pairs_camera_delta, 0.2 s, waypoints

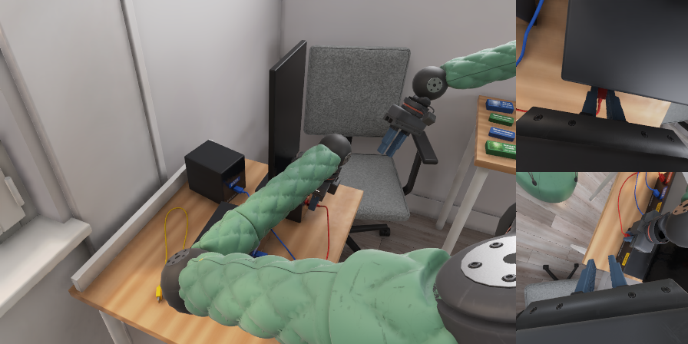R 362 -60 1090, -44 83 35, -84 -24 -48, 24. L 165 94 1145, -16 72 68, 44 -56 70, 16. Base. Camera 1596, -1 -78 -63

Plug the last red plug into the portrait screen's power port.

R: position x=+0 y=+0 z=+0 | L: position x=+0 y=+1 z=+0 rotation rx=-0.4 ry=-0.2 rz=+0.3 grip=+11 | base forward=+0 left=+0 turn_left=+0.0
